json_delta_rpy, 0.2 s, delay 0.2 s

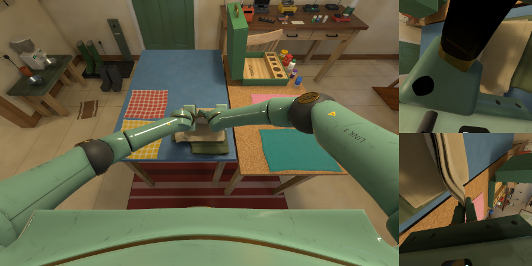R 583 -121 943, 68 -25 -69, 71 1 70, 5. L 579 16 942, 68 -25 -69, -71 -1 -70, 5. Base. Head 0 57. Camera 93 0 1541, 54 0 -84, 0 -100 0

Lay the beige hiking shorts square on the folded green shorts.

{"right": {"position": {"x": -10.9, "y": 0.4, "z": -10.9}, "rotation": {"roll": 0.0, "pitch": -2.9, "yaw": 0.0}, "grip": 0.00}, "left": {"position": {"x": -10.5, "y": -0.3, "z": -11.3}, "rotation": {"roll": 0.1, "pitch": -2.7, "yaw": 0.0}, "grip": 0.00}}
